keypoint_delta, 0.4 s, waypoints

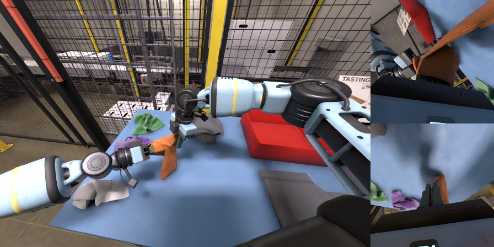R -31 399 337, -21 97 -13, 54 0 -84, 5. L -82 371 306, 83 20 52, -50 70 52, 15. Base. Head -14 40. Camera 517, 0 65 76, 100 0 0

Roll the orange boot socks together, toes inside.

R500500500503500496498500504 L518504511497504503502498498 B500500500
